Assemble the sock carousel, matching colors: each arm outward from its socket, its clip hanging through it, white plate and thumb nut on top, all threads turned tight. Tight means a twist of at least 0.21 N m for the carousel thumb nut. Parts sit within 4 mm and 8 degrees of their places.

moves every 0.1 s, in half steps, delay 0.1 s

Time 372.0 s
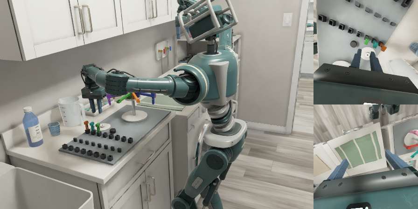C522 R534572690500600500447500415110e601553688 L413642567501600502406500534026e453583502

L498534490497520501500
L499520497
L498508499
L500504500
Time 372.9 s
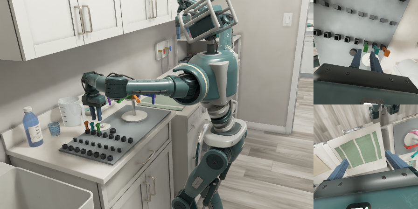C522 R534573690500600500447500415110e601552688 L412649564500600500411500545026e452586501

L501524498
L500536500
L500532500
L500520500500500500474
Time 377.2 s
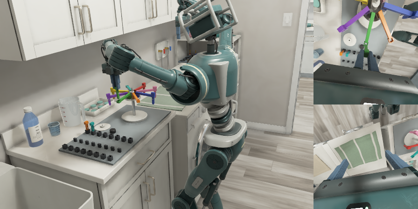C522 R534573690500600500447500415110e601552688 L438615584502600503589500454013e459560509

L499510497
L498516499
L500522500
L500522500501500498500
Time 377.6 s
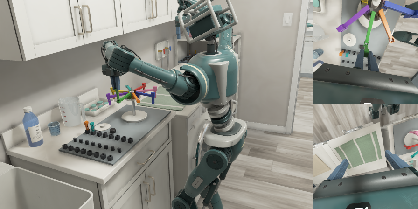C522 R534572690500600500447500415110e601552688 L438617583502600504589501454013e459562509

L502516501
L500508500e502496501
hold
L500500500
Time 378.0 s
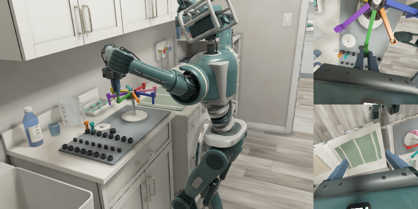C522 R534572690500600500447500415110e601552688 L438621583503600505589500454013e458562508

hold
hold
L500506500
L500512500
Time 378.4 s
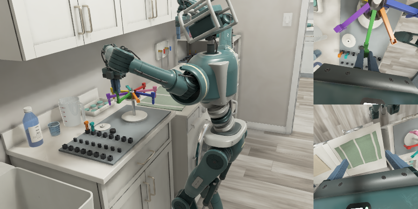C522 R534573690500600500447500415110e601552688 L438621583502600505589500454013e458562508

L501526503
L501536503
L502540501
L500536500
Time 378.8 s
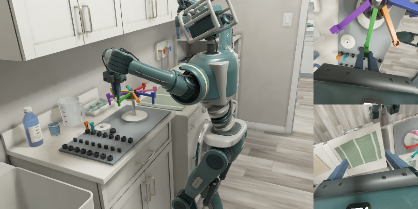C522 R534573691500600500447500415110e601552688 L438627584502600505589500454013e457564509

L500524500e491520500
L500512500500500500513e492520499
Le496510500
L500502500
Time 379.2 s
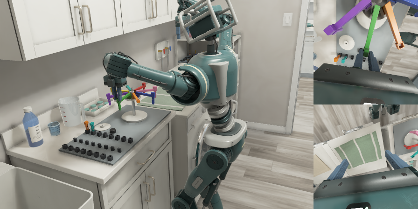C522 R534573691500600500447500415110e601553688 L438631584503600505589500454021e456567508

hold
L500498500
L500484500
L498472499
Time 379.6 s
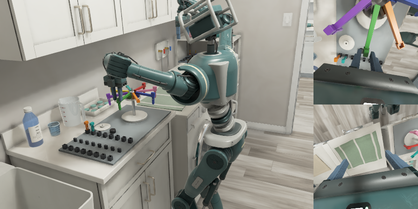C522 R534573691500600500447500415110e601552688 L438631584503600505589500454026e456568508

L496470498497508501500
L493478497497518503500
L484488493496536505500
L475496487493558506500
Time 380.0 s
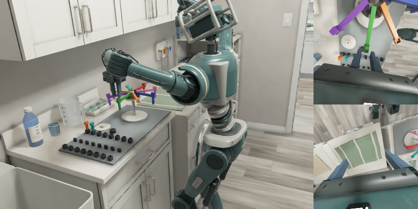C522 R534573691500600500447500415110e601552688 L437625583502600503584500446026e456566509

L468500484492576509500
L462500481493588512500e497508497
L460500482494594513500e500508489
L460500482495594515500e501512483
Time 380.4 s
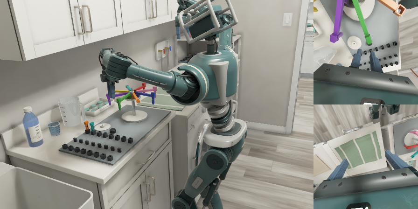C522 R534573691500600500447500415110e601552688 L430625580495600498542501409026e455568509

L459500484497594516500e502518477
L458500486500594515500e502520470
L460500487504596515500e505524465
L461498489506596516500
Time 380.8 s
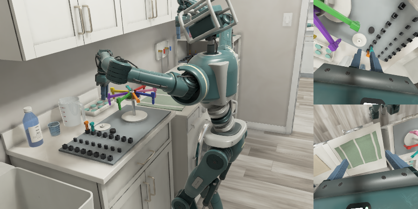C522 R534572690500600500447500415110e601553688 L421625576485599504475500403026e456571504

L464498488507596514500
L463498490510594513500
L465502489513594510500
L468506488514596508500e502528481
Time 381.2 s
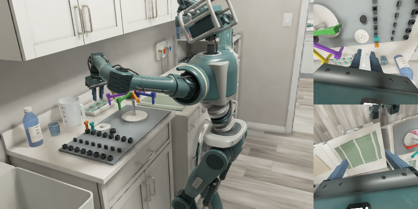C522 R534573691500600500447500415110e601553688 L413625574485596522419500441026e457578496

L470524489515596506500e496526494
L470546489514594504500e491526505
L473572488514590502500
L477584488513580499500
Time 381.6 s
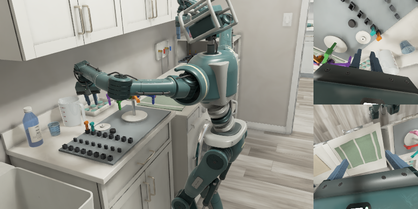C522 R534573690500600500447500415110e601553688 L407632571503593537400501506026e456584494

L482578490509560500500
L489558495506540501500
L495536496504522502500
L499520497502508501500
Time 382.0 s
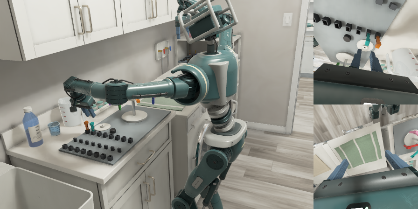C522 R534573691500600500447500415110e601553688 L404647569519590538410500544026e452591500

L498510499
hold
L500502500
hold
hold
